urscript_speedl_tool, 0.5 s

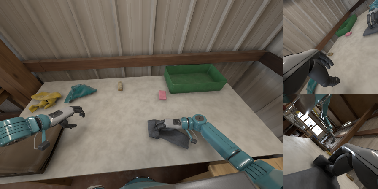R 91 600 273, -67 74 4, -74 -67 5, 3, tips 15 40 123, 21 58 125, 5 58 126. L -316 490 270, 12 97 23, -45 26 -86, 41, tips 15 -19 125, 21 -74 125, 4 -74 125. Base. Head -8 48. Camera 633, 0 74 67, 100 0 0

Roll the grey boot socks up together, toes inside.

speedl(in_tool([0.000, 0.011, -0.001, 0.00, 0.00, 0.00]), a=5) # right
rq_move(208) # right
set_thumb([-0.010, -0.087, 0.037]) # right
set_index([0.003, 0.063, 0.024]) # right
set_middle([-0.002, 0.040, 0.012]) # right
speedl(in_tool([0.000, 0.000, 0.000, 0.00, 0.00, 0.00]), a=5) # left
rq_move(148) # left
set_thumb([0.000, 0.000, 0.000]) # left
set_index([0.000, 0.000, 0.000]) # left
set_middle([0.000, 0.000, 0.000]) # left
set_base([0.000, 0.000, 0.000])
set_head([0.00, 0.00])
